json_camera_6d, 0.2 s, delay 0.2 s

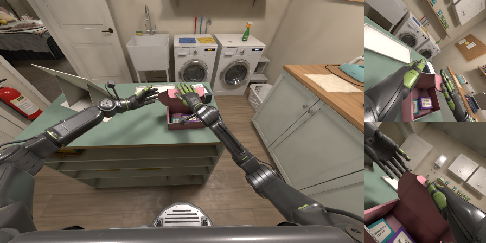R 14 -95 669, -22 8 97, -32 -95 1, 31, tips 55 105 74, 26 147 93, 4 154 102, -18 145 97, -40 124 84. L -122 -111 607, 99 10 7, 0 58 -81, 29, tips 55 -104 74, 27 -143 97, 5 -153 102, -18 -145 98, -40 -123 85. Base. Head -1 49. Camera 1411, 0 -66 -75
{"right": {"position": [0.014, -0.095, 0.669], "rotation": [-0.920, 0.314, -0.235, -0.325, -0.946, 0.006], "gripper": 0.031, "thumb": [0.055, 0.105, 0.074], "index": [0.026, 0.147, 0.093], "middle": [0.004, 0.154, 0.102], "ring": [-0.018, 0.145, 0.097], "little": [-0.040, 0.124, 0.084]}, "left": {"position": [-0.122, -0.111, 0.607], "rotation": [0.121, -0.807, -0.578, 0.000, 0.582, -0.813], "gripper": 0.029, "thumb": [0.055, -0.104, 0.074], "index": [0.027, -0.143, 0.097], "middle": [0.005, -0.153, 0.102], "ring": [-0.018, -0.145, 0.098], "little": [-0.040, -0.123, 0.085]}, "base": [0.000, 0.000, 0.000], "head": [-0.014, 0.851]}

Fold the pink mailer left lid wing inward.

{"right": {"position": [0.015, -0.086, 0.680], "rotation": [-0.920, 0.317, -0.231, -0.337, -0.940, 0.050], "gripper": 0.030, "thumb": [0.057, 0.103, 0.075], "index": [0.029, 0.141, 0.097], "middle": [0.004, 0.153, 0.102], "ring": [-0.018, 0.145, 0.097], "little": [-0.040, 0.122, 0.085]}, "left": {"position": [-0.120, -0.108, 0.605], "rotation": [0.122, -0.808, -0.577, 0.000, 0.581, -0.814], "gripper": 0.029, "thumb": [0.055, -0.104, 0.074], "index": [0.027, -0.143, 0.097], "middle": [0.005, -0.153, 0.102], "ring": [-0.018, -0.145, 0.098], "little": [-0.040, -0.123, 0.085]}, "base": [0.000, 0.000, 0.000], "head": [-0.014, 0.851]}
